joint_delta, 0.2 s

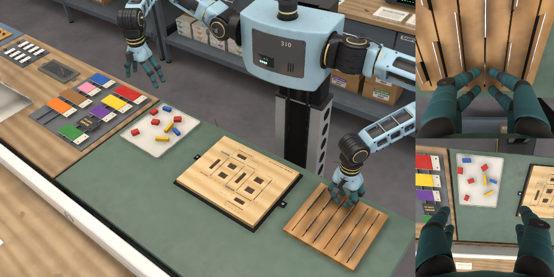R joints 3 114 10 113 -63 92 115, 379 -377 295, 0 0 -100, 0 100 0, 112, tips 19 -66 131, 19 66 131, -19 66 131, -19 -66 131. L joints 101 93 -127 128 -107 70 -56, 322 355 32, 0 0 -100, -8 -100 0, 12, tips 19 14 131, 19 -14 131, -19 -14 131, -19 14 131. Torso joints 769. Base. Camera 1202 594 1124, -55 -48 -68, -58 81 -10

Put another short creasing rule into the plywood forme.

L500500500500500500500491t500496500i500505500m500506500r500495500
